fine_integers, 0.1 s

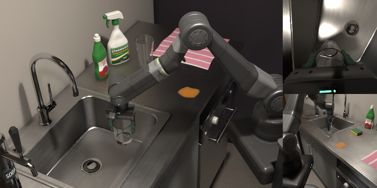R 241 560 903, 0 0 -100, 46 89 0, 75. Camera -1030 797 2077, 77 -20 -61, -29 -96 -5
24141,56044,90349,-7397,-30519,46,7453

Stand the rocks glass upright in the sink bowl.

24085,56061,85876,-7389,-30516,21,6447
